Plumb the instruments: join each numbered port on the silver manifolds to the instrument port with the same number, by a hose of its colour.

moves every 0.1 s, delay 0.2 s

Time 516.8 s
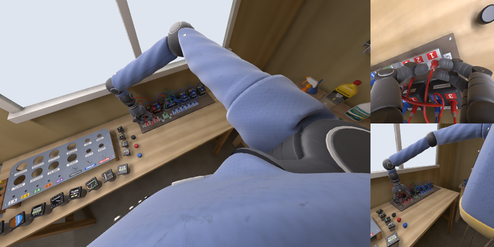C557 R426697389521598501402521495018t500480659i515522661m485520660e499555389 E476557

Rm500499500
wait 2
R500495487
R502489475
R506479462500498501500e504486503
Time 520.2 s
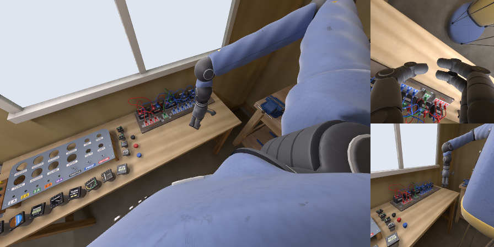C557 R523662361500600500447499415016t500480659i515519660m485518660e617531384 E476557

hold
hold
hold
hold
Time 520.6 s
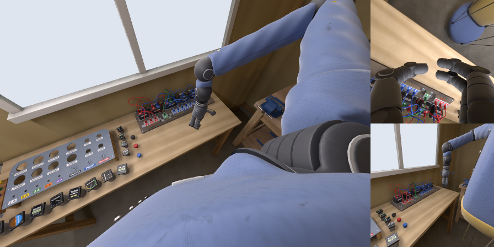C557 R522662361500600500447500415016t500480659i515519660m485518660e617531384 E476557

hold
hold
hold
hold
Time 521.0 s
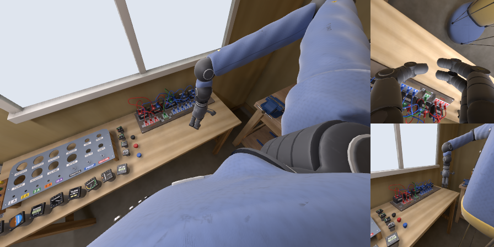C557 R522662361500600500447499415016t500480659i515519660m485518660e617531384 E476557

done
